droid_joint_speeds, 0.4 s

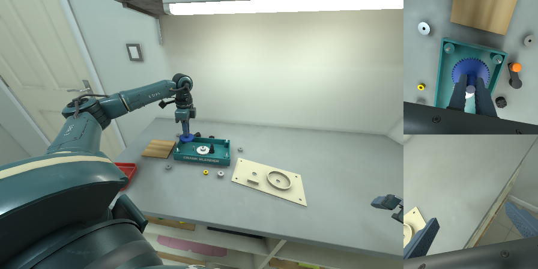R joints 92 52 -86 136 -130 98 -85, 450 -203 154, 69 -18 -70, -26 -96 -1, 110. L joints 90 71 -81 92 -89 99 -39, 454 427 117, 1 -1 -100, 87 50 0, 14. Torso joints 336. Base. Head 39 34. Camera 98 56 444, 65 52 -56, 62 -78 0

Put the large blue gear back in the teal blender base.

[0.00, 0.00, 0.00, 0.00, 0.00, 0.00, 0.00, 0.00, -0.08, -0.14, -0.02, -0.01, -0.04, -0.09, 0.13, 1.00, 0.000, 0.000, 0.000, 0.000, 0.00, 0.00]
